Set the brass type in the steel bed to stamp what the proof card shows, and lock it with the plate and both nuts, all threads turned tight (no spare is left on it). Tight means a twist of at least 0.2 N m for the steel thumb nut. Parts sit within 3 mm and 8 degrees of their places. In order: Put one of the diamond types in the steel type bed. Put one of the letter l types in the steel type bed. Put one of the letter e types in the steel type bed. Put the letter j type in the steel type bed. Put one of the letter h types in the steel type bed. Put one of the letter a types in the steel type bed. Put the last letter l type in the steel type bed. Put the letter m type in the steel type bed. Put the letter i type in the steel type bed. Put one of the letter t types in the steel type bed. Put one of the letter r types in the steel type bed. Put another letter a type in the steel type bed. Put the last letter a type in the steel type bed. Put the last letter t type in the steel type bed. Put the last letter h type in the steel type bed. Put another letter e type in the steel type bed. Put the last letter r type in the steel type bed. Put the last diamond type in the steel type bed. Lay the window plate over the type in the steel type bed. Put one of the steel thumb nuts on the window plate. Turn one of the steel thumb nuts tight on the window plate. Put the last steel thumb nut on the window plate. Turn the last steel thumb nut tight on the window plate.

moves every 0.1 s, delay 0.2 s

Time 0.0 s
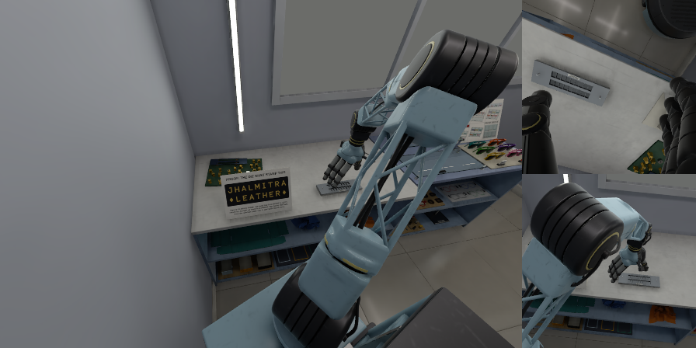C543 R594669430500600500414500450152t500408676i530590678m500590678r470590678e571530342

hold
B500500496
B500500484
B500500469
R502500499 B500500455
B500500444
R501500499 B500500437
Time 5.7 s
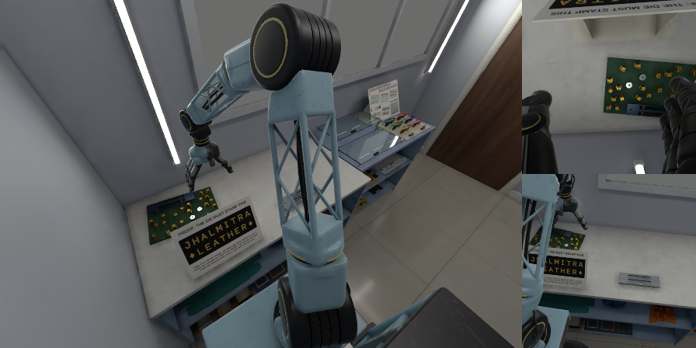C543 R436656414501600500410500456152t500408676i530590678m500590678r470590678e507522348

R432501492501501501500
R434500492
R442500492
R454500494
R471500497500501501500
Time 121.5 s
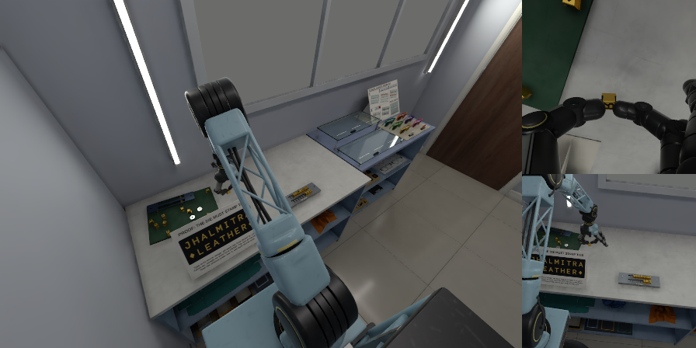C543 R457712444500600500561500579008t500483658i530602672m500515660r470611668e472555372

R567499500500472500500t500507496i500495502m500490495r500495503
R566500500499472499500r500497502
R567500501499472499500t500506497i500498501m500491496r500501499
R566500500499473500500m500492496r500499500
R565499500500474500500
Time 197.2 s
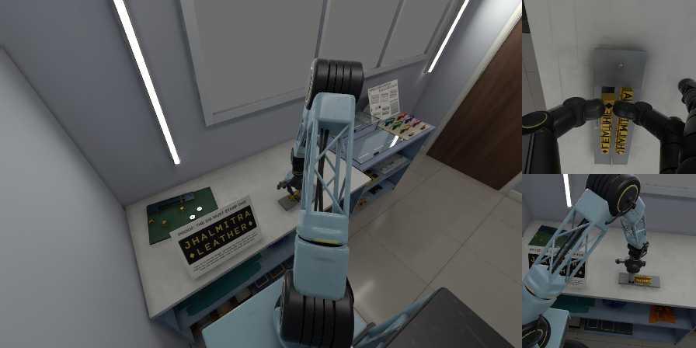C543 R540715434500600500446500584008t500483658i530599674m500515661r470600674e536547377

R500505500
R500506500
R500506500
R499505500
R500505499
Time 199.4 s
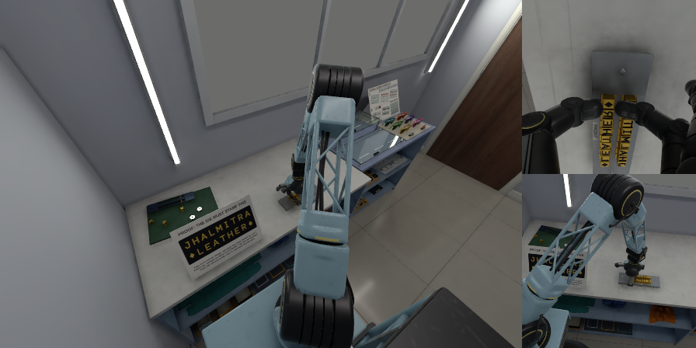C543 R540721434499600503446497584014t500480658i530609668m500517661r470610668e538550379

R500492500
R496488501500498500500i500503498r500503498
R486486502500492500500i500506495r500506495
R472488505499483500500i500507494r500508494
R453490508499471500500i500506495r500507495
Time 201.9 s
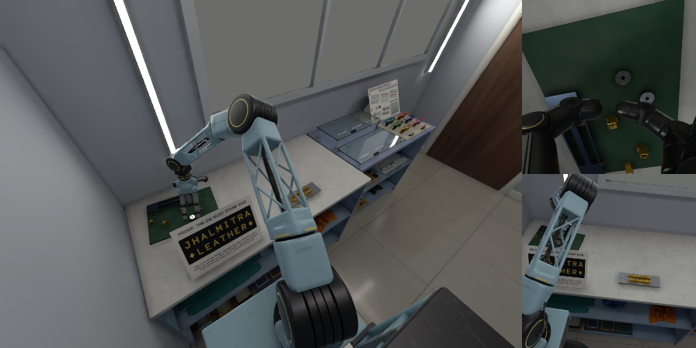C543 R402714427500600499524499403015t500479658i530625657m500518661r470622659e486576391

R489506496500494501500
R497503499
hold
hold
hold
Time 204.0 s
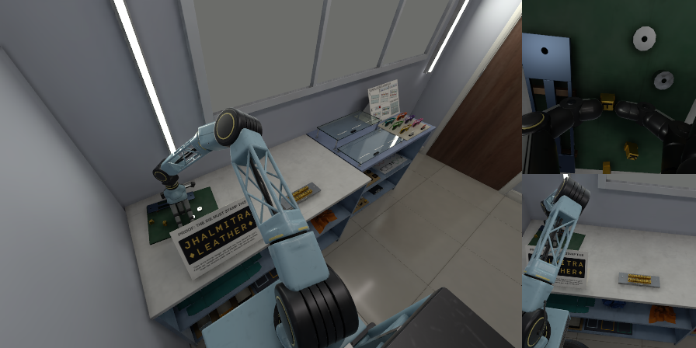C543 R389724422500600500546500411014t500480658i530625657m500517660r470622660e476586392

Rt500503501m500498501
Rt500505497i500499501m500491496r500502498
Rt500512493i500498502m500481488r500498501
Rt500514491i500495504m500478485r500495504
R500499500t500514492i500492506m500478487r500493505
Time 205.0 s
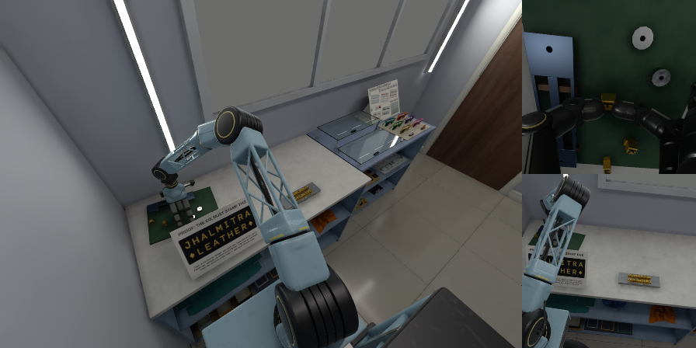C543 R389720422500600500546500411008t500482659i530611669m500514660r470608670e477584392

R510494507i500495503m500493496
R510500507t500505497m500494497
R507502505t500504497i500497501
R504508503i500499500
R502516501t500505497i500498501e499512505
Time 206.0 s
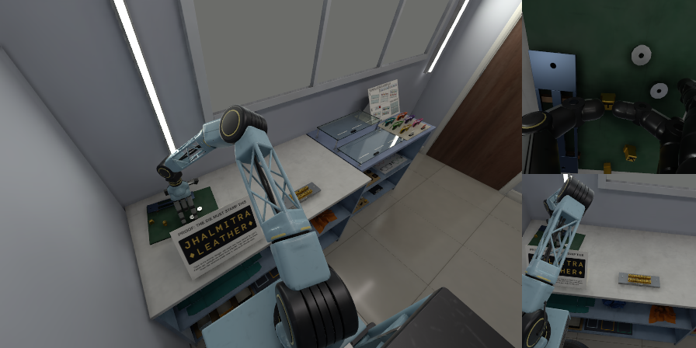C543 R393721425500600500546500411008t500482658i530598675m500514660r470603673e480584393

hold
R500501500
R500504500
R500506500
R500505500
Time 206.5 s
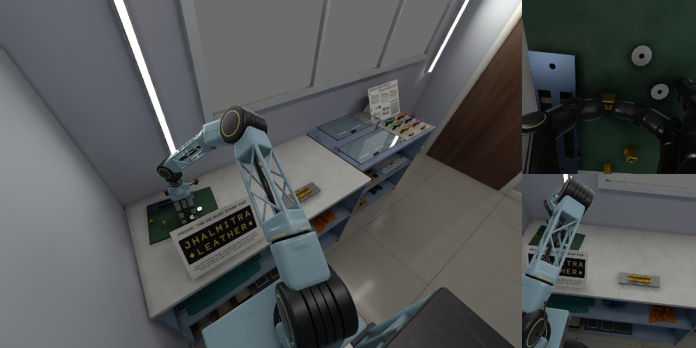C543 R393722425500600500546500411008t500482658i530594677m500514660r470603673e480584393

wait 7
Rm500493497
Rt500502499m500497499r500502499
Rt500499500m500500501r500501500
Rm500501500
Rt500499500
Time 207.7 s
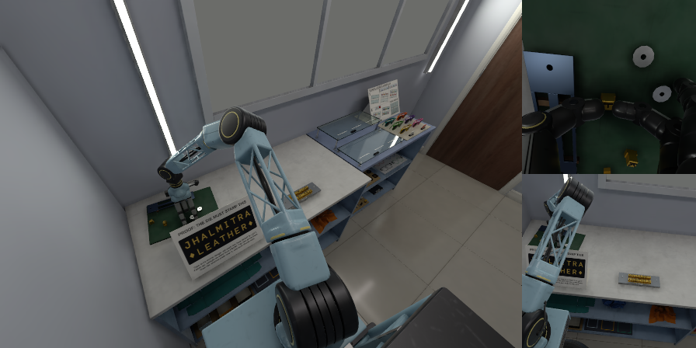C543 R393723425500600500546500411008t500482658i530594677m500514660r470603674e480585393

Rt500498500m500502500r500499500
Rt500497500i500506497m500504500r500504498
Ri500510495r500507496
Rt500499500i500517491r500514490
Ri500518489
Ri500515489r500506495
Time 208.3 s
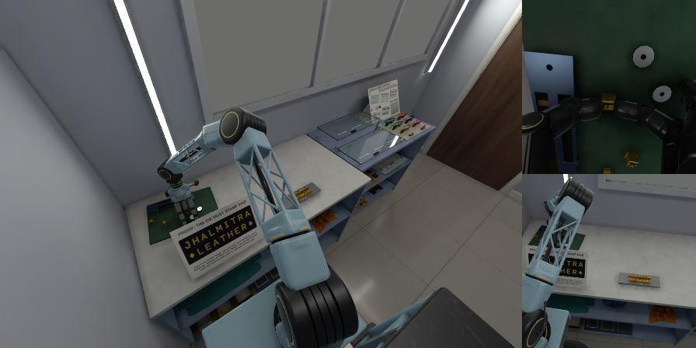C543 R393723425500600500546500411015t500479658i530601673m500518660r470609670e480585393

R500495500i500511491r500512490
R500490500i500509492r500514489
R500485500
R500484500i500504497r500507494
R495486503t500496500m500504500r500505496
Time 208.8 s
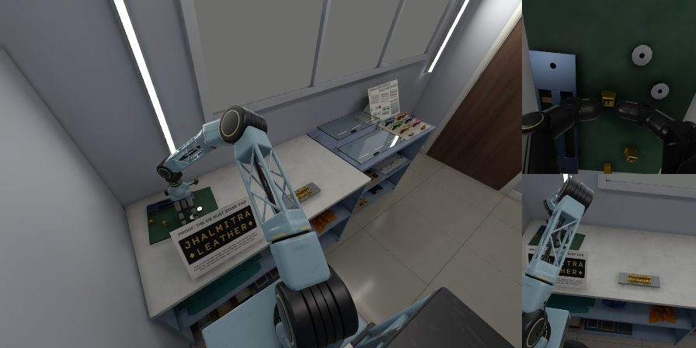C543 R393720425500600500546500411016t500479658i530622658m500518660r470620661e480583393

R488488506500501500500t500493500m500508500
R476492512500502500500t500490500m500510500
R464494518500502500500t500488501m500511500r500501499
R460499520500503500500t500488502m500511502
R464505518m500509503
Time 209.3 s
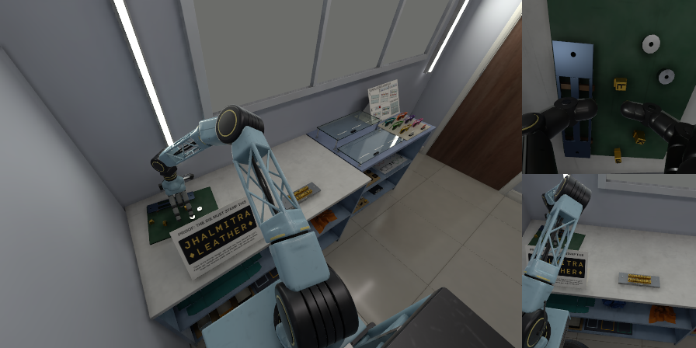C543 R385714429500600500545500410031t500472658i530625657m500526660r470625657e477583392

R476507513501502500500t500494502
R487506507
R494504503
hold
R500500500
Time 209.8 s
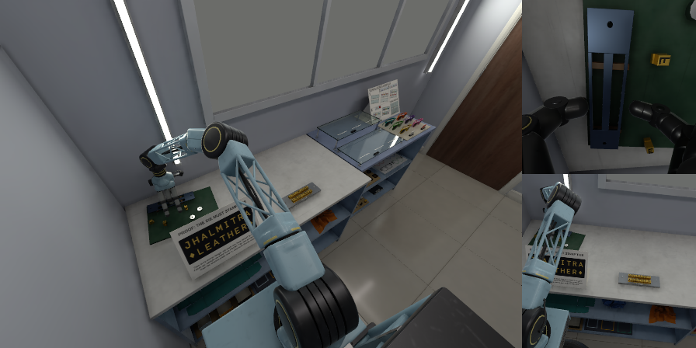C543 R371716436500600500542500409052t500461661i530625657m500537663r470625657e464597390

hold
hold
R499507500499500500500
R498516499498499499500
R498520498
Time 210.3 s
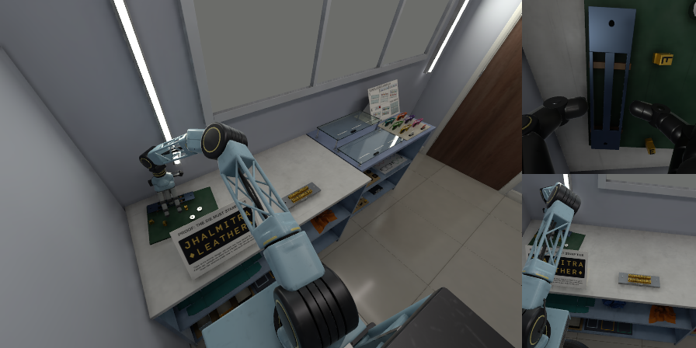C543 R371717436500600500542500409052t500461661i530625657m500537663r470625657e464598391

R499517498
R500510499
R500507500
R500505500
hold
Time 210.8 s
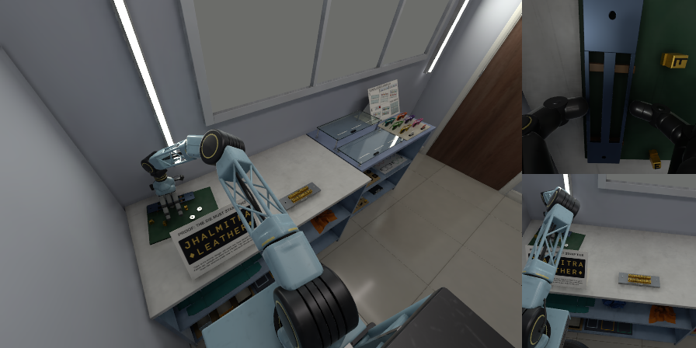C543 R371724436501600498542498409052t500462660i530625657m500537663r470625657e462603391

hold
Rt500503498m500498497
Rt500501499m500499500
Rt500506498i500497503m500490498r500497503
Rt500512496i500494505m500480494r500494505
Rt500518493i500493506m500471487r500493506
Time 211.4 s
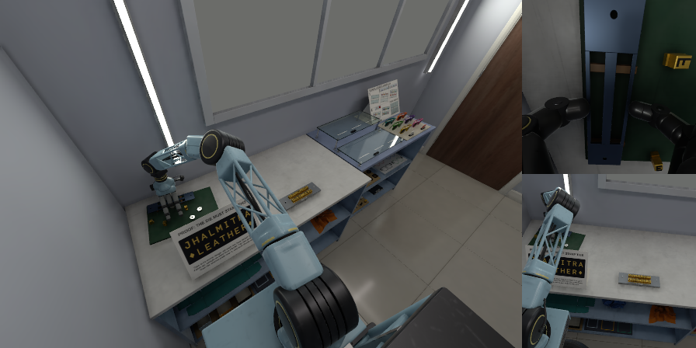C543 R370725436500600499542499409048t500464658i530624657m500535662r470625657e462603391

Ri500492506r500492506
R501499501t500496503i500505495m500510503r500505495
R501497500t500488505i500507494m500522508r500507494
R500495500
hold
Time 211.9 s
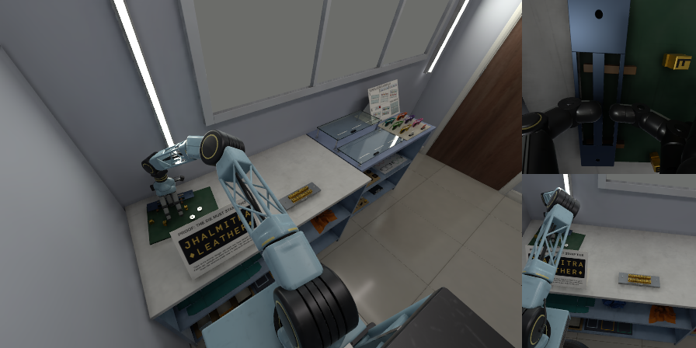C543 R371725436501600498542498409024t500474656i530621660m500521658r470622659e462603391

R500498500t500497501
hold
Rt500499500
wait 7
Rt500498500m500502500
R500498500t500495503m500505503
R500493500
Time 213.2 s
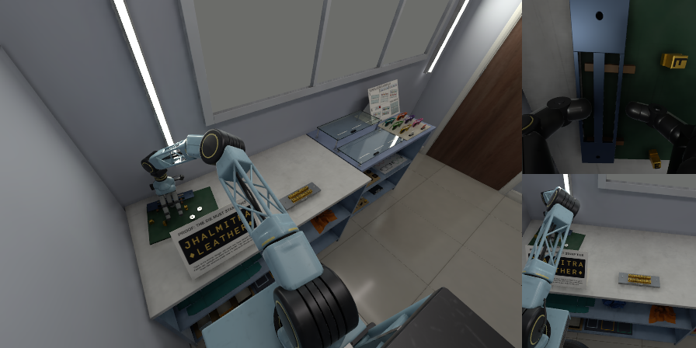C543 R371724436501600498542498409042t500466657i530625657m500532660r470625657e462603391

R500489499
R500484500
R500482500e504491500
R500487500e504495501
hold
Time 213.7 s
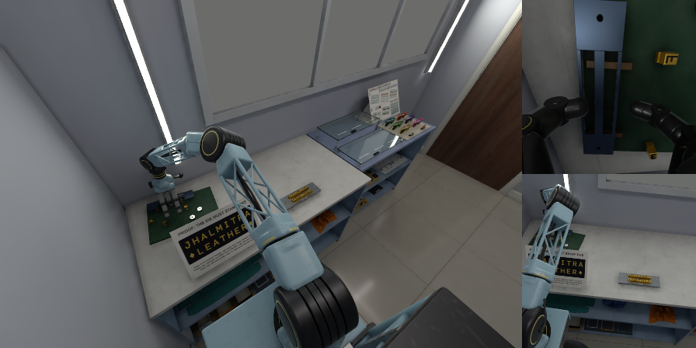C543 R371718436501600499542498409051t500462660i530625657m500536663r470625657e463599390

hold
hold
R497501506501500500500
R495502510502499501500
R496502507
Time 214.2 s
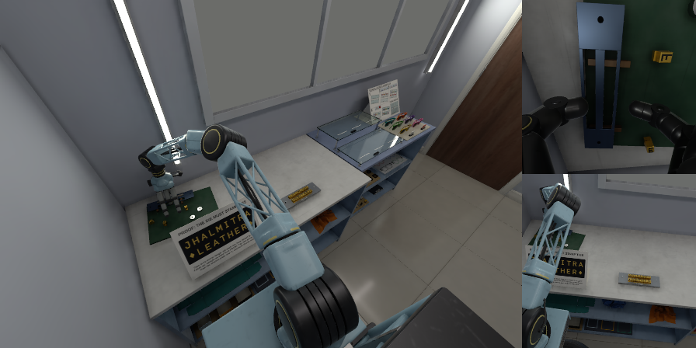C543 R371717436501600499542498409051t500462660i530625657m500536663r470625657e464599391

hold
hold
hold
R500509501499500499500
R500516501
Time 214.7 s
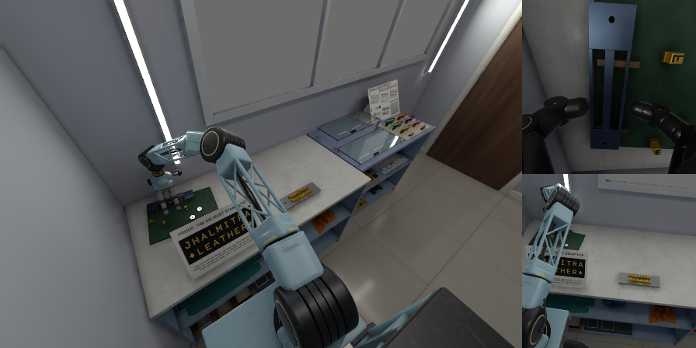C543 R369717438500600500543500410051t500462660i530625657m500536663r470625657e463600390

R500519500
R500514500499500500500
R500509500
R500507500
hold
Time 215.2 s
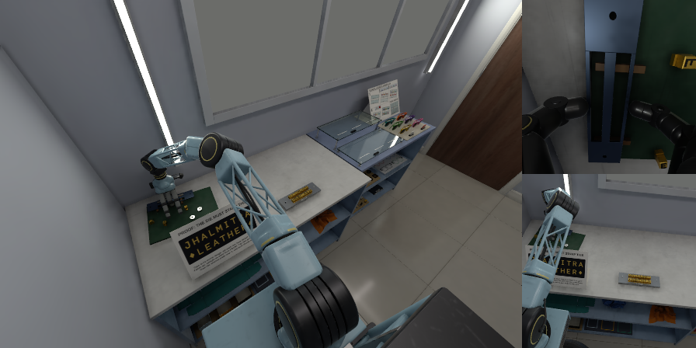C543 R369724439501600498543498410051t500462660i530625657m500536663r470625657e460606391

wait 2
Rt500502499m500499498
Rm500499500
Rt500505498i500498502m500495499r500498502
R500500499i500496504r500496504
R500499499
hold
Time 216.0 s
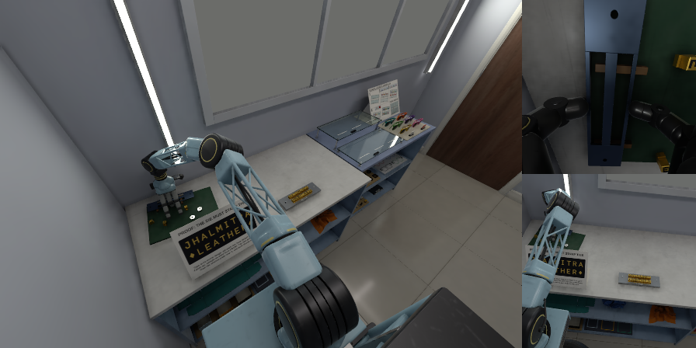C543 R369725439501600498543498410050t500462660i530625657m500535662r470625657e460607391

hold
R500499500m500496499
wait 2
Rt500505498i500499501m500494498r500498501
Ri500498501m500493498
Rt500506498i500498502m500492498r500497502
Ri500498501m500491497r500495504
Rt500507497i500496503m500490497r500494504
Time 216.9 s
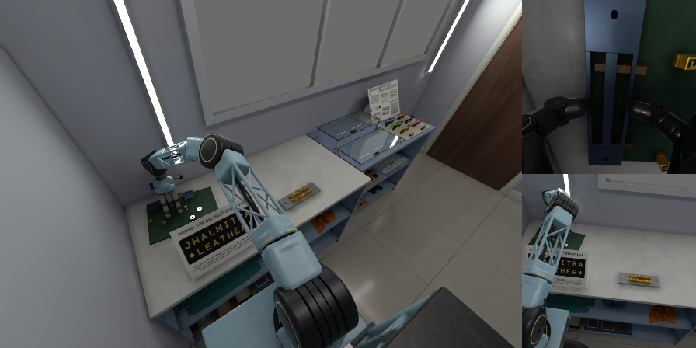C543 R369725439501600498543498410048t500463659i530619662m500534662r470619662e460607391

Rr500495504
Rt500508497i500495504m500488496r500497502
R500498500i500495503r500498502
Rt500509497m500487496r500497502
Ri500497502m500486495
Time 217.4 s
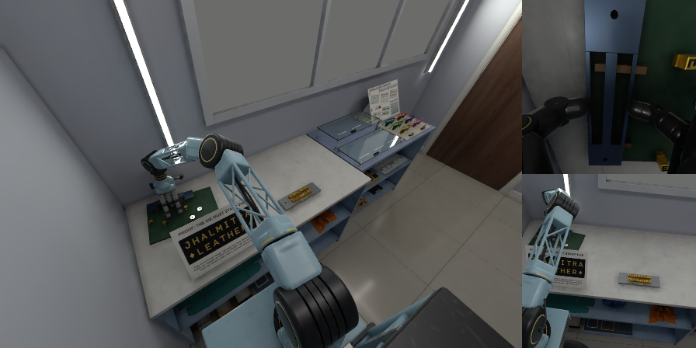C543 R369725439501600498543498410048t500463659i530614666m500534662r470612667e460607391

Rt500510496i500498501m500485494
Ri500498502m500484494r500498501
hold
Rt500511496i500498502m500482493r500498501
R500497500
R500494500t500512495i500499500m500481492r500498501
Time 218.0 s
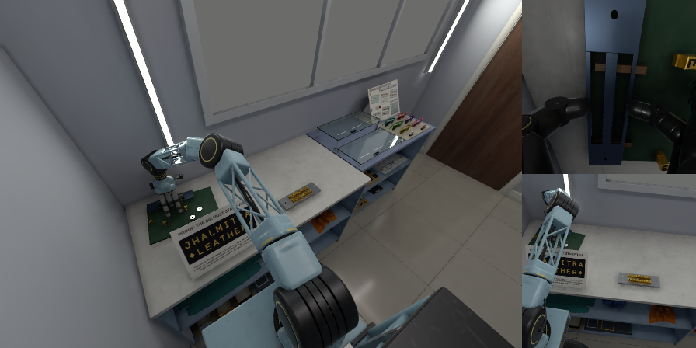C543 R369725439501600498543498410048t500463660i530609669m500534662r470608669e460607391

R500491500
R501488500t500514494m500479491r500497502
R501483500i500497502m500478491
R500478500
R501477499500501500500t500515494i500495503m500477490r500498501
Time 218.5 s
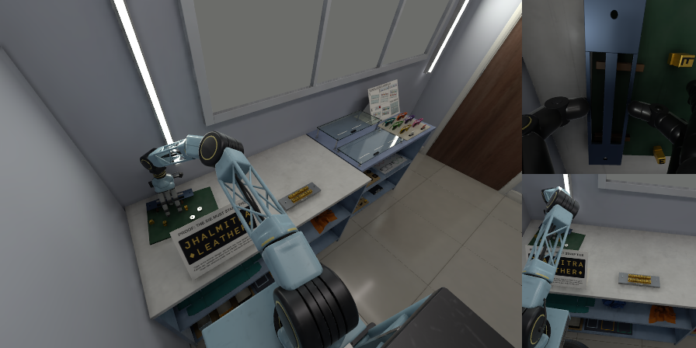C543 R369721439501600498543498410048t500463660i530608670m500534662r470605671e461605390

R508484498500505500500
R517491497500512500500t500516493m500475489r500497501
R532496496500521500500t500517493i500497501m500475488r500497501
R544496497500530500500e532468505
R553496501500534500500t500518492i500497501m500473487r500498501
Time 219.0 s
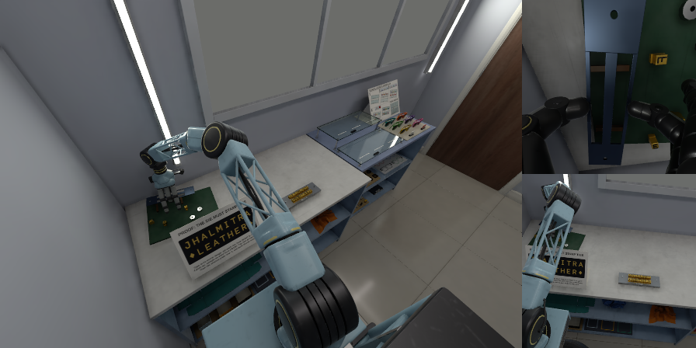C543 R374714437501600498531498405048t500463660i530603673m500534662r470602673e465596390

R556497505499534500500
R556499508499534500500i500498501m500472486r500498502
R556499510499533500500
R556498512499531500500t500519491i500497501m500470485r500497502
R556498513499529500500
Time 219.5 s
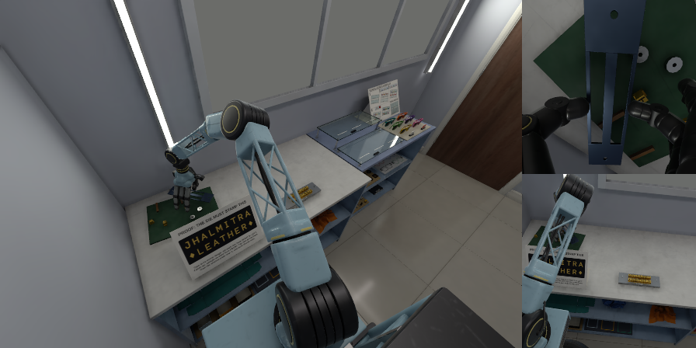C543 R406713440499600499463499407048t500463660i530598674m500534662r470599674e485576391

R556499514499528500500
R556499514500528499500t500520491i500499501m500469485r500498501
R555499514500527499500
R554498514500526500500
R556499513499526500500
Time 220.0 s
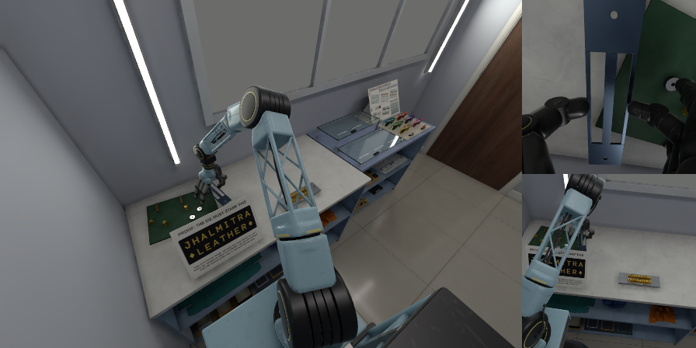C543 R433713446499600499423499436048t500463660i530596675m500534662r470596676e496568390

R556499512499525500500
R556499511500525499500
R556498510500525499500
R556498509500524500500
R557499508500523500500
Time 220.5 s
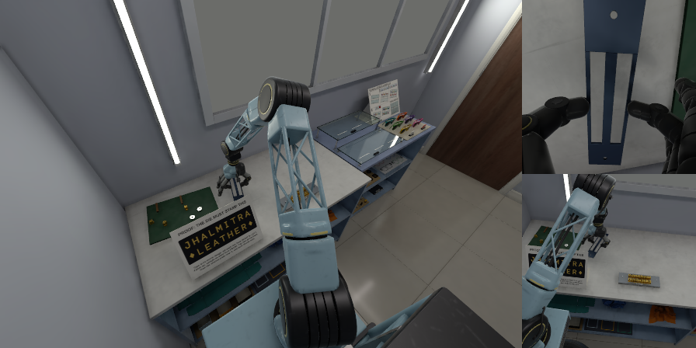C543 R466713453498600500401498484048t500463660i530595676m500534662r470596676e511560388

R557499506500523499500
R556499503500523499500
R557499501500523500500
R558499500500523500500
R557499498500522500500
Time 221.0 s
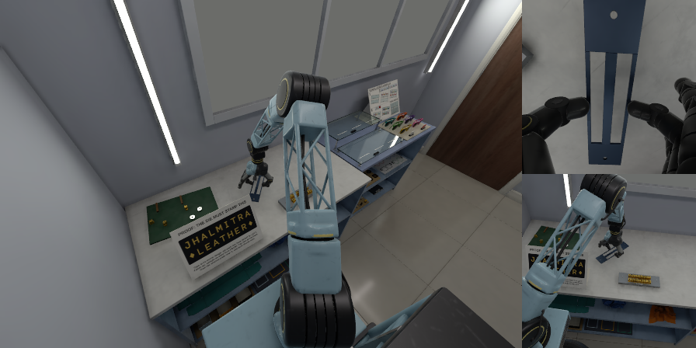C543 R496713455498600500404498528048t500463660i530595676m500534662r470596676e523556385

R556499495500522499500e525494494
R557499494500521499500e526494493
R557499491500521500500e523494493
R555500489500520500500
R553500488500519500500
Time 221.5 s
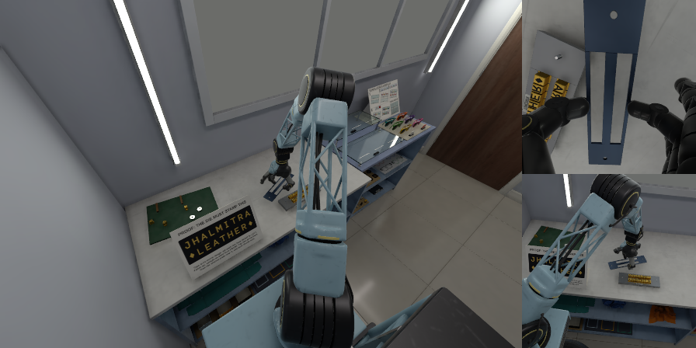C543 R527713452499600501424498564048t500463660i530595676m500534662r470596676e536553382

R548502487500517500500
R539503489500514499500
R524503492500509499500
R511503496500504500500
R505505498
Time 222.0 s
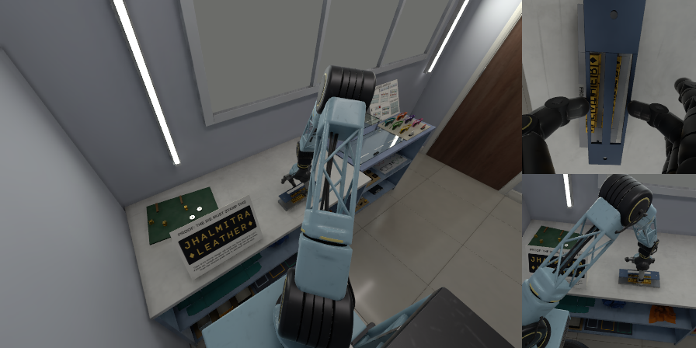C543 R548715446499600502444498583048t500463660i530595676m500534662r470596676e544551379

R502508499
R499508500
R499505500
hold
hold
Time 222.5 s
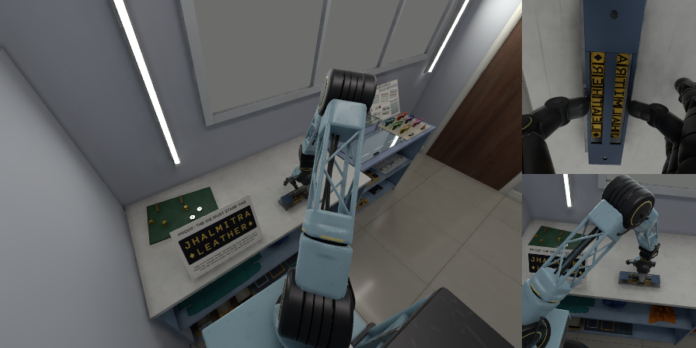C543 R550718446499600502446498584048t500463660i530595676m500534662r470596676e547554380

hold
R500499500500501499500
R499501499499501498500
R499502499
R499504500
R500504500
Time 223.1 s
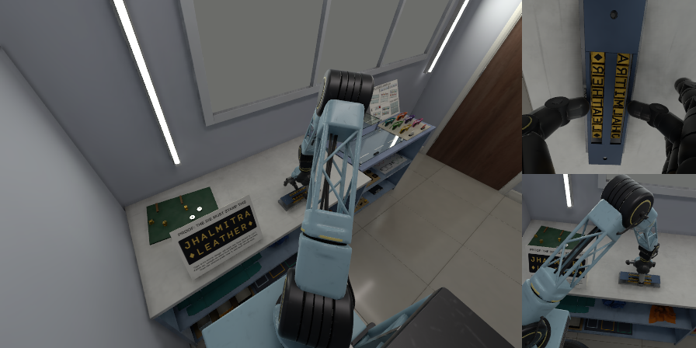C543 R550719445500600501446499584048t500463660i530595676m500534662r470596676e545554381

R499505500
R499505500
R500505500
R500505500
R500504500
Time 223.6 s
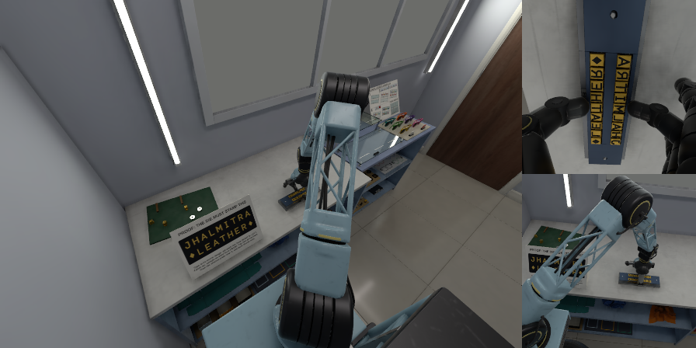C543 R550722445501600501446500584048t500463660i530595676m500534662r470596676e544556383

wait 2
Rt500519492i500499500m500471486r500499500
R500500500t500510496m500485494
Rt500499500i500501500m500500501r500501500
R500498499t500500501i500501500r500501500
R500496499
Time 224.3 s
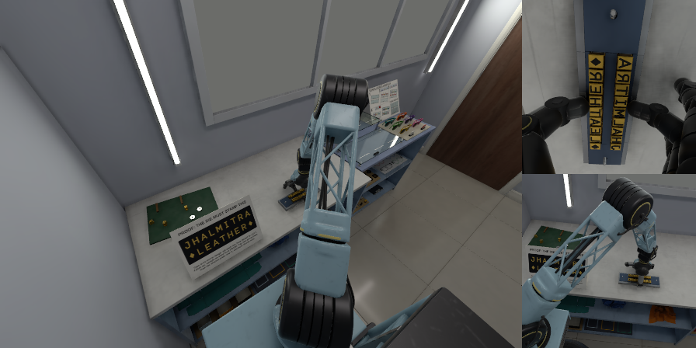C543 R550724446501600501446500584048t500463660i530594676m500534662r470595676e544558384

R500494500
R500492500t500499501i500502499r500502499
R500489500t500499500i500515492m500501500r500515492
R500484500t500499499i500525484m500503500r500527482
R493484500t500504496i500525483m500499497r500525482
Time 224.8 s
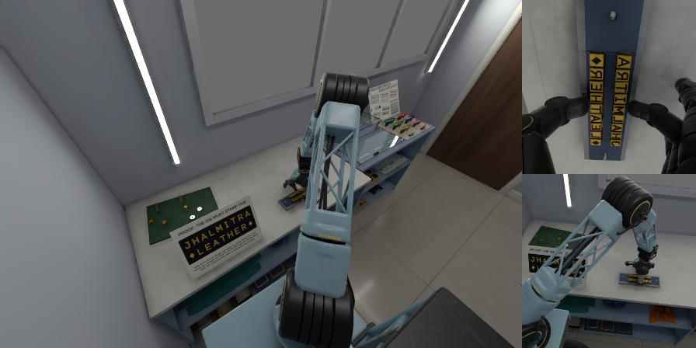C543 R550721445501600501446500584048t500462662i530597675m500534663r470597676e544555382

R483487499t500508497m500495497
R464491499t500511497m500491497
R445493498t500509499m500490499
R433496497i500501499m500495499
R429498495499499500500t500504500m500495500
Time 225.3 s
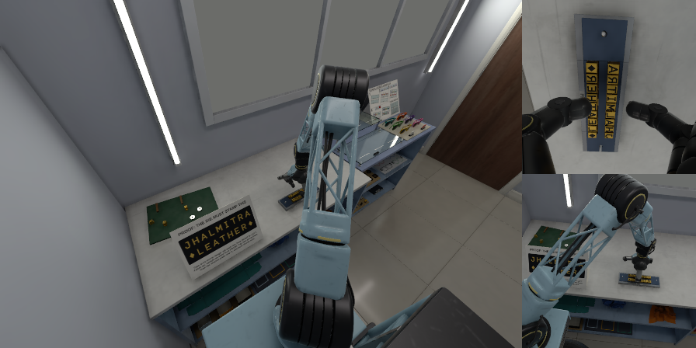C543 R542715445501600501446500584039t500468659i530624658m500531660r470624657e539551380

R428500494t500504498i500498502m500494497r500497502
R428500493t500499500i500500499m500499500r500500501
R428500491t500501500m500500501
R428500490t500503498i500499501m500492497r500498502
R429500489t500501500i500503497m500500501r500501499
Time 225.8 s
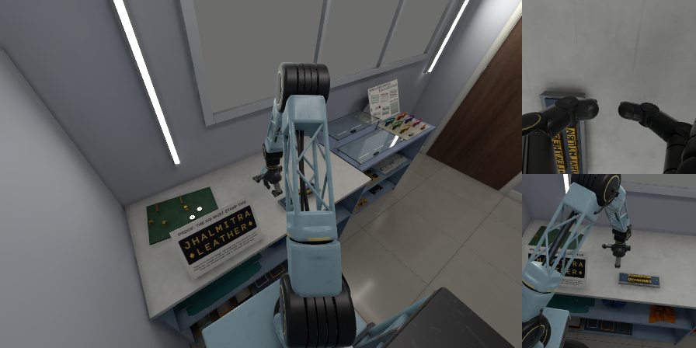C543 R505714443501600500446500584023t500475657i530624658m500521658r470623658e515549380

R429500488i500505496
R429500486
R430500485
R430499484i500501499
R430499483500499501500
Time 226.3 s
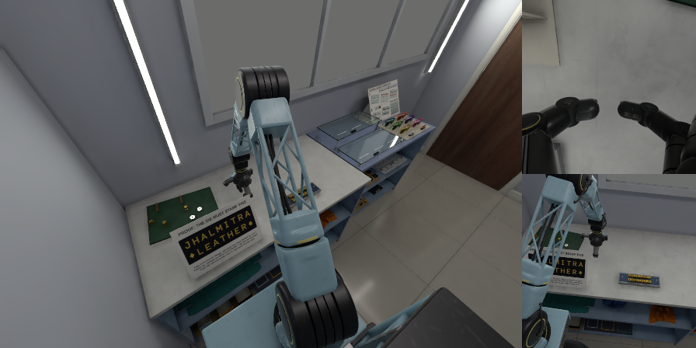C543 R467714438501600500446501584023t500476657i530624658m500522660r470624657e491550377

R430500483
R432501481
R437504482
R446509484
R462513488
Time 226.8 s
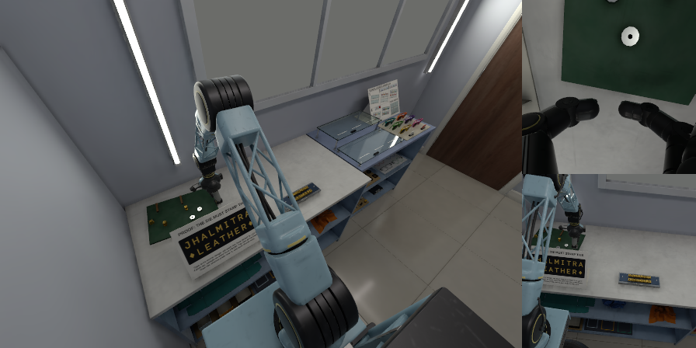C543 R426714428500600500445500584023t500476657i530625657m500522660r470625657e465556369

R479512493
R492508497
hold
hold
R500501500
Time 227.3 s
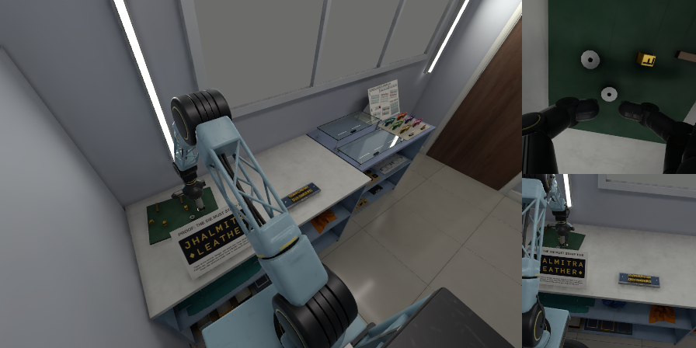C543 R411719424500600500445500584023t500476657i530625657m500522660r470625657e457561368

R500507500
R500514501
R501516501
R500514500
R500509500
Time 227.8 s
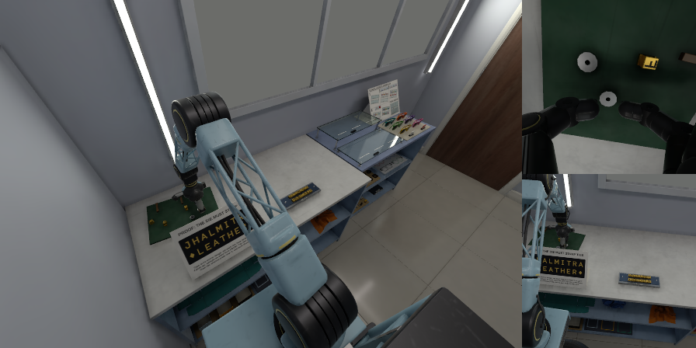C543 R411723424500600500445500584023t500476657i530625657m500522660r470625657e457563369

R500505500t500502500m500498500
Rt500505500m500495500
hold
Rt500501500m500497499r500500501
Rt500506497i500496503m500489494r500496503
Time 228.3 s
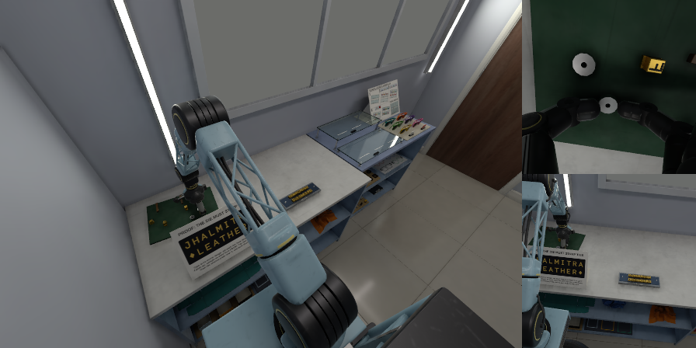C543 R411726425500600500445500584018t500478658i530625657m500519660r470625657e456566370

Rt500512493i500493506m500481488r500493506
Rt500514492i500493506m500478487r500493506
R500495500i500492506r500492506
R500487500i500492506m500479489r500492506
R500475500t500513493i500492506m500481490r500492506
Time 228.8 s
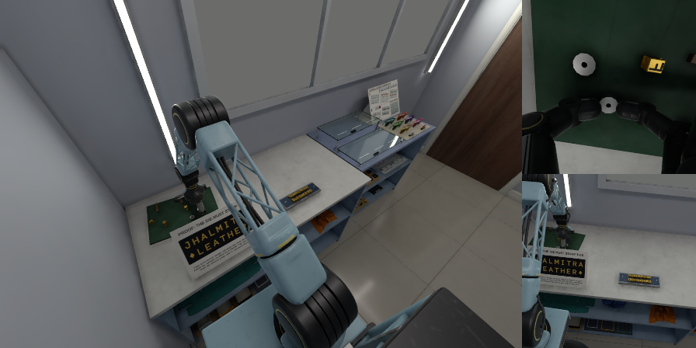C543 R411726424500600500445500584017t500478658i530617664m500519660r470617663e456566370

R502468501500499500500t500511493i500492505m500483491r500492505
R509474505500495500500t500510494i500492505m500485492r500492505
R519487511500488500500i500493504m500486493r500492505
R534495521500477500500t500509495i500492504m500487494r500492505
R547495529500468500500t500508495m500488494r500492504
